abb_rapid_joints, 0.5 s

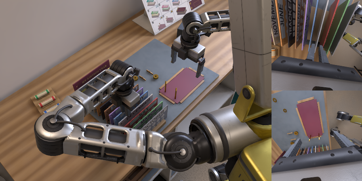R joints 100 18 -93 92 -81 89 -42, 435 -21 177, 1 1 -100, -90 -44 -1, 110. L joints 122 66 -123 126 -82 80 -9, 348 265 142, 0 0 -100, -90 -43 0, 14. Torso joints 364. Base. Camera -220 398 956, 61 -19 -77, -35 -94 -5
T_ROB_R: MoveAbsJ [99.9,17.7,-93.3,92.1,-81.0,88.9,-42.0], vmax, fine, tool0;
T_ROB_R: g_MoveTo 110.0;
T_ROB_L: MoveAbsJ [121.9,66.2,-123.4,126.2,-82.3,79.8,-8.8], vmax, fine, tool0;
T_ROB_L: g_MoveTo 14.1;
Set_torso [363.6];
Set_base [0.0,0.0,0.0];

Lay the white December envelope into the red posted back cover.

T_ROB_R: MoveAbsJ [99.8,17.4,-93.2,91.9,-80.6,88.9,-41.2], vmax, fine, tool0;
T_ROB_L: MoveAbsJ [119.6,65.8,-125.1,126.2,-85.1,77.0,-8.3], vmax, fine, tool0;
